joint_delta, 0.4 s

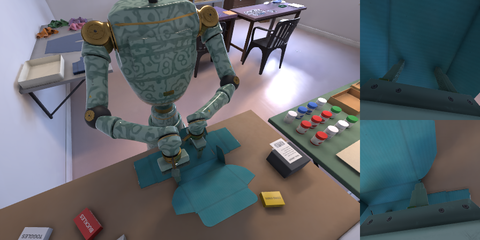R joints 53 21 -63 82 69 -99 81, 537 -117 78, 26 2 -97, 1 -100 -1, 0. L joints 47 12 -73 84 78 -107 10, 407 31 15, 0 1 -100, -100 -2 0, 77. Torso joints 378. Base. Camera 811 -208 723, -64 26 -72, 39 92 -2

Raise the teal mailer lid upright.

R448563482669439472600500 L494496498484487515488501 T499 B500500500
